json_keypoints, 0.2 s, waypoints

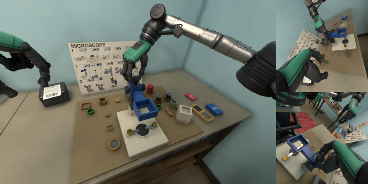R 536 -112 229, 1 -2 -100, -38 93 -2, 26, tips 14 27 124, 25 68 125, 6 67 125, -10 40 62, -21 39 56. L 430 163 296, 0 1 -100, -66 75 0, 39, tips 15 -20 124, 24 -73 126, 6 -74 126, -10 -40 66, -22 -39 59. Base. Head -14 26. Camera 183 -23 440, 76 -22 -61, -24 -97 5
{"right": {"points": [535.7, -110.2, 349.5, 545.1, -133.4, 229.9, 527.9, -91.2, 229.1], "thumb": [13.6, 27.1, 123.8], "index": [24.5, 67.8, 125.1], "middle": [5.6, 67.4, 124.7], "ring": [-10.0, 40.1, 61.9], "little": [-20.8, 39.5, 55.9]}, "left": {"points": [430.0, 162.4, 416.4, 411.0, 185.3, 296.5, 449.7, 141.3, 296.3], "thumb": [15.5, -19.7, 124.4], "index": [23.6, -72.9, 125.6], "middle": [6.0, -73.6, 125.8], "ring": [-9.6, -40.0, 66.0], "little": [-21.6, -39.1, 59.4]}, "base": [0.0, 0.0, 0.000], "head": [-0.250, 0.452]}

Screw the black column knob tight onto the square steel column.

{"right": {"points": [534.8, -112.9, 351.0, 535.2, -129.2, 231.1, 537.5, -98.5, 230.9], "thumb": [18.6, 57.1, 111.8], "index": [21.5, 51.8, 120.1], "middle": [5.7, 52.4, 118.7], "ring": [-10.0, 40.2, 58.9], "little": [-20.8, 39.5, 54.0]}, "left": {"points": [429.7, 162.1, 416.8, 410.8, 185.1, 297.0, 449.5, 141.1, 296.7], "thumb": [15.6, -19.7, 124.4], "middle": [6.0, -73.5, 125.8], "ring": [-9.6, -40.0, 66.1], "little": [-21.5, -39.1, 59.4]}, "base": [-0.1, -0.2, 0.000], "head": [-0.249, 0.453]}
